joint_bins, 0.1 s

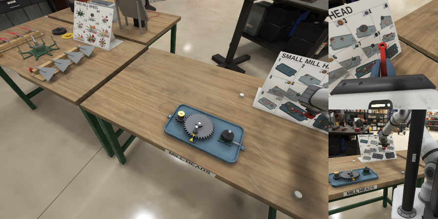R joints -36 40 86 99 -31 103, 738 346 175, 82 -4 -57, -4 -100 0, 15. Torso joints 500. Base. Head 65 49. Camera -43 221 669, 28 60 -75, 91 -42 0

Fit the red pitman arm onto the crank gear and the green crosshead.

128 123 133 122 140 123 16 128 128 128 128 128 128
